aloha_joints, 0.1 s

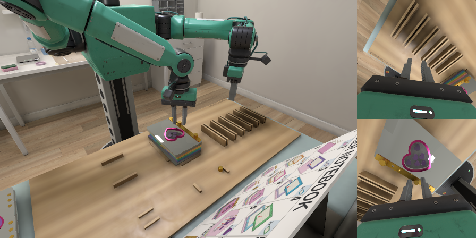R joints 115 11 -125 98 -67 60 119, 551 -8 75, 0 0 -100, -72 -69 0, 22. L joints 88 45 -84 102 89 -94 -92, 592 221 121, 1 0 -100, 51 -86 1, 24. Torso joints 550. Base. Camera 996 -348 449, -67 50 -55, 60 80 0
[1.539, 0.784, -1.472, 1.778, 1.556, -1.642, -1.613, 0.22, 2.003, 0.200, -2.177, 1.715, -1.168, 1.039, 2.083, 0.20, 0.550, 0.000, 0.000, 0.000]

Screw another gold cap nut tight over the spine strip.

[1.539, 0.783, -1.472, 1.778, 1.556, -1.642, -1.613, 0.22, 1.959, 0.226, -2.120, 1.712, -1.219, 1.092, 1.633, 0.20, 0.550, 0.000, 0.000, 0.000]
